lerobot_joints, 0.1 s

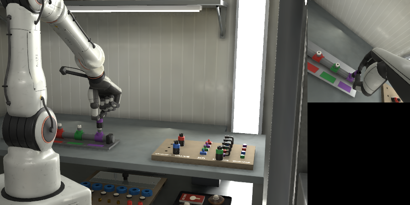R joints -28 -6 129 -2 23 -10, 487 258 101, -1 0 -100, 87 49 -1, 7, tips 24 47 155, 25 85 157, 9 64 89, -14 61 79, -31 60 72. Torso joints 459. Base. Camera -445 -993 472, 69 70 -19, 71 -70 1
{"j1.pos": -28.0, "j2.pos": -6.0, "j3.pos": 129.3, "j4.pos": -2.3, "j5.pos": 23.3, "j6.pos": -10.5, "grip.pos": 5, "thumb_x.pos": 24.4, "thumb_y.pos": 46.6, "thumb_z.pos": 154.8, "index_x.pos": 25.3, "index_y.pos": 85.3, "index_z.pos": 156.7, "middle_x.pos": 8.8, "middle_y.pos": 64.1, "middle_z.pos": 88.8, "ring_x.pos": -14.1, "ring_y.pos": 61.2, "ring_z.pos": 79.4, "little_x.pos": -31.2, "little_y.pos": 59.8, "little_z.pos": 71.9, "t1.pos": 458.6, "forward.pos": 0.0, "left.pos": 0.0, "turn_left.pos": 0.0}

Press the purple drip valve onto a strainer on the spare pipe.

{"j1.pos": -28.0, "j2.pos": -5.7, "j3.pos": 129.6, "j4.pos": -2.0, "j5.pos": 22.4, "j6.pos": -10.2, "grip.pos": 0, "thumb_x.pos": 25.2, "thumb_y.pos": 55.7, "thumb_z.pos": 151.2, "index_x.pos": 27.1, "index_y.pos": 77.0, "index_z.pos": 152.5, "middle_x.pos": 8.9, "middle_y.pos": 64.1, "middle_z.pos": 88.7, "ring_x.pos": -14.5, "ring_y.pos": 60.9, "ring_z.pos": 79.6, "little_x.pos": -30.6, "little_y.pos": 59.4, "little_z.pos": 72.4, "t1.pos": 458.6, "forward.pos": -0.2, "left.pos": 0.0, "turn_left.pos": 0.0}
